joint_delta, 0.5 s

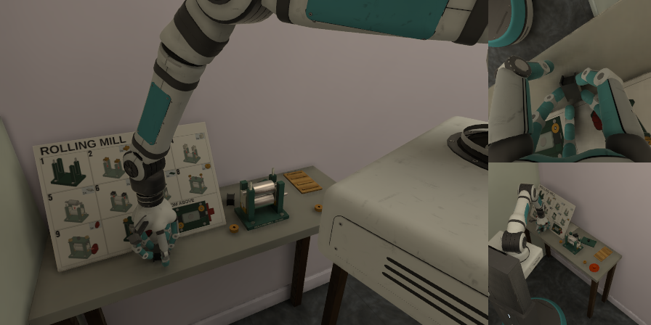R joints -22 73 76 1 31 31, 612 221 828, 0 0 -100, 99 -17 0, 64, tips 0 -51 146, 26 -8 146, 16 21 146, -25 35 147, -14 -5 149. Torso joints 870. Base. Camera 45 405 1364, 68 -57 -46, -64 -77 0

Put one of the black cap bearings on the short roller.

R522396639489409483485t500500500i490501496m494494496r500500500l516505491 B500500500
